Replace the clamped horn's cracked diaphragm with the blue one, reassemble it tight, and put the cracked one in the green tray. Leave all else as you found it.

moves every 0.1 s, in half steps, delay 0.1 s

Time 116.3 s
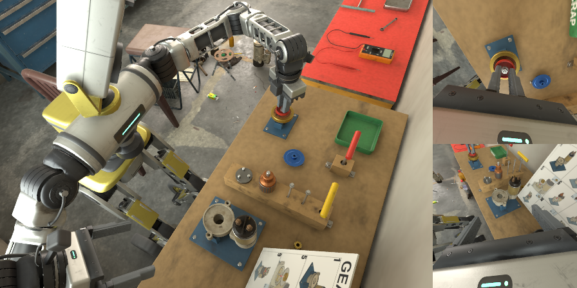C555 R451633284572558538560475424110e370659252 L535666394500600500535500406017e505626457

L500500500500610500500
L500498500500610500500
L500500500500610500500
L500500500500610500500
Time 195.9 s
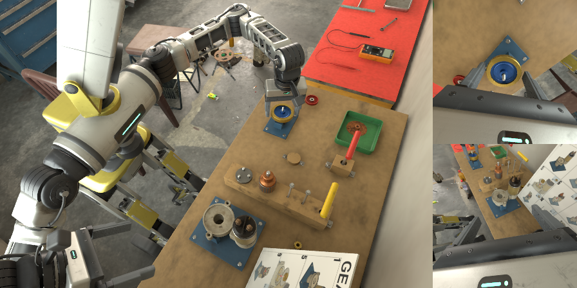C555 R451633284572558538560475424110e370659252 L535672394500600500400500490080e505628458

L500500500500394500500
L500498500500394498500
L500500502502394500500
L502500500500394500500
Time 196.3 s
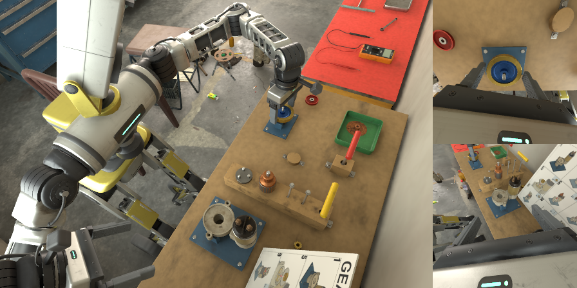C555 R451633284572558538560475424110e370659252 L535672394500600500438500422080e504627459

L502500500500394500500e500494498
L500500500500394500500
L500500500500392500500
L500500500500392500500
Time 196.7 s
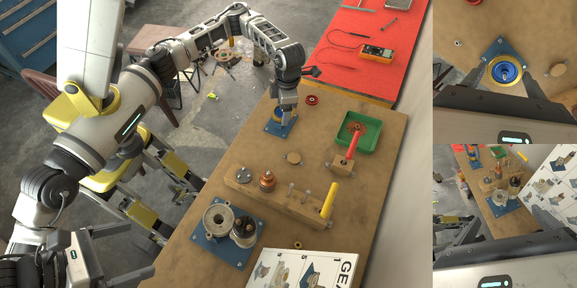C555 R451633284572558538560475424110e370659252 L535672394500600500513500401080e504627458

L502498500500396500500
L502498500500410500500e500492498
L500500500500426500500
L500500500500450500500
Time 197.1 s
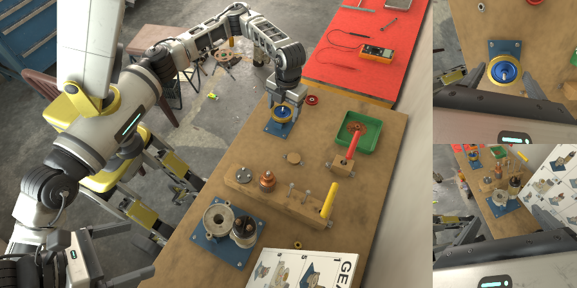C555 R451633284572558538560475424110e370659252 L535672394500600500578500438080e504627458

L500502500500470500500
L500500500500486500500
hold
hold
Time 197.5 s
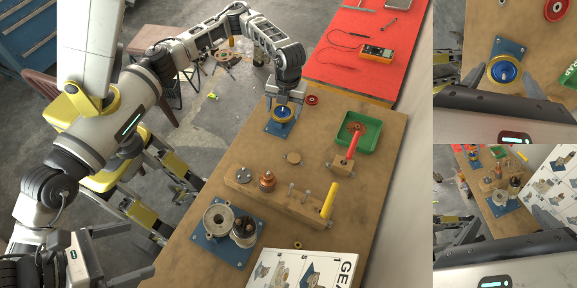C555 R451633284572558538560475424110e370659252 L535672394500600500592500461080e504626458

L500500500500500500460
L500500500500500500460
L502500500500500500460
L502500500500500500490
L502500500500506500490
